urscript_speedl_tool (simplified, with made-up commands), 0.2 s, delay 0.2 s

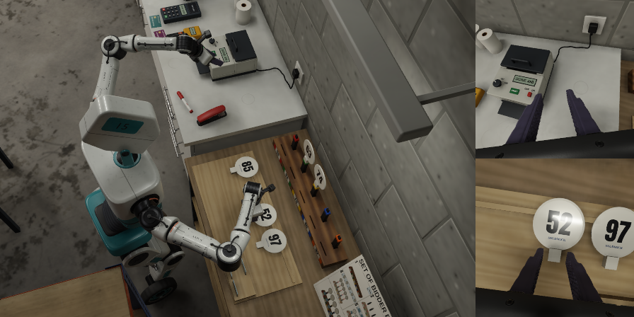R 145 1992 814, 7 100 3, 30 0 -95, 42. L -25 1699 1416, 48 79 39, 63 0 -78, 44. Base. Camera 2058, 4 88 48, 100 -4 0

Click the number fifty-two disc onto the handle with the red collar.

right: speedl(in_tool([-0.006, 0.002, 0.002, 0.00, 0.00, 0.00]), a=5)
right: rq_move(171)
left: speedl(in_tool([0.000, 0.000, 0.000, 0.00, 0.00, 0.00]), a=5)
left: rq_move(167)
set_base([0.000, 0.000, 0.00])
